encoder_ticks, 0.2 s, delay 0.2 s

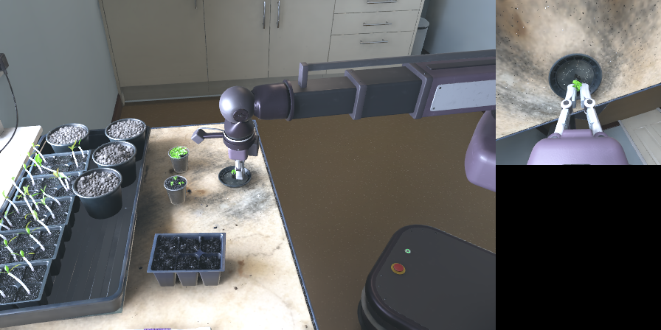R joints -47 113 113 -8 -92 18, 544 495 822, 7 -12 -99, 48 -86 14, 5. Torso joints 515. Camera 91 1075 1407, 47 -64 -61, -80 -60 0
1511,113,113,1958,998,2252,5,515

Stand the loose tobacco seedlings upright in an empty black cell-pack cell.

1511,113,113,1959,998,2252,6,538
